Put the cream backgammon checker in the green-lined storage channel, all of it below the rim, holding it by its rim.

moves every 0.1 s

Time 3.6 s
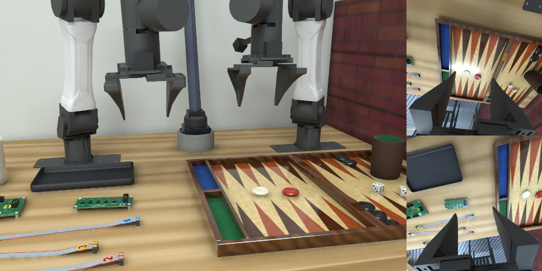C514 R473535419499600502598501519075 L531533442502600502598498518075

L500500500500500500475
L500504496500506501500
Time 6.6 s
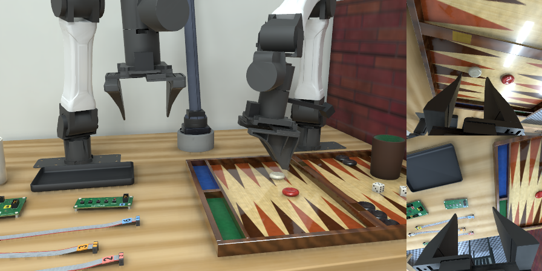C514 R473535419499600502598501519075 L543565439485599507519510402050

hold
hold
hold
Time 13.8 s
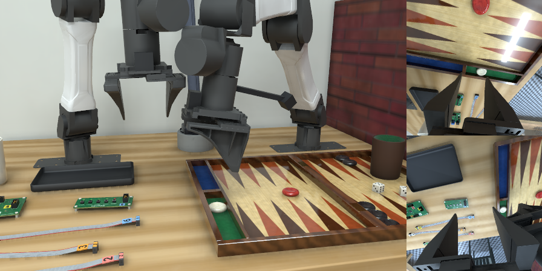C514 R473535419499600502598501519075 L515555409486599507519509402050

hold
hold
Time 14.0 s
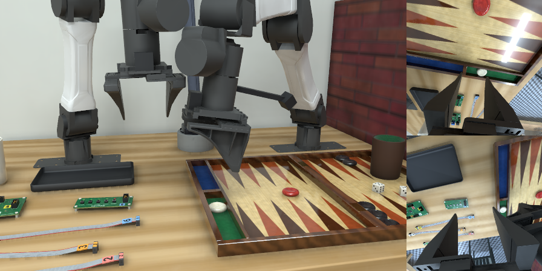C514 R473535419499600502598501519075 L515555409486599507518510402050

hold
hold
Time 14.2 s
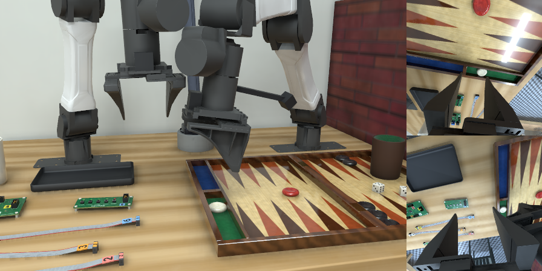C514 R473535419499600502598501519075 L515555409486599507518510402050

hold
hold
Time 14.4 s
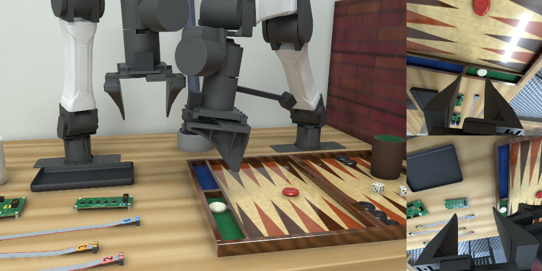C514 R473535419499600502598501519075 L515555409486599507518510402050

hold
hold
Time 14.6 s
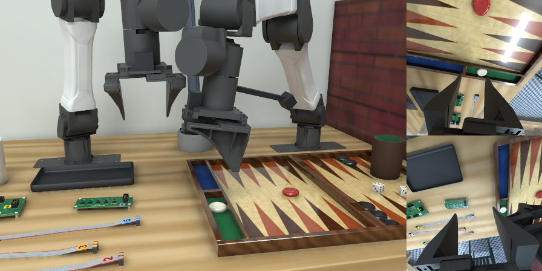C514 R473535419499600502598501519075 L515555409486599507518510402050

done
